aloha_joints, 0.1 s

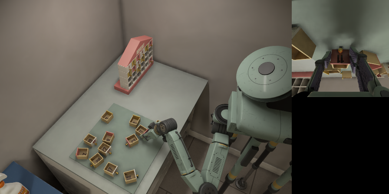R joints -88 74 69 140 -80 -85 -26, 631 72 39, 51 -20 -83, 37 93 0, 49. Torso joints 555. Base. Camera 431 787 1255, 18 -62 -76, -97 -26 -1
[-1.537, 1.297, 1.211, 2.444, -1.396, -1.488, -0.453, 0.41, 0.555, 0.000, 0.000, 0.000]

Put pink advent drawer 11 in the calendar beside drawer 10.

[-1.529, 1.309, 1.189, 2.439, -1.416, -1.496, -0.458, 0.33, 0.555, 0.000, 0.000, 0.000]
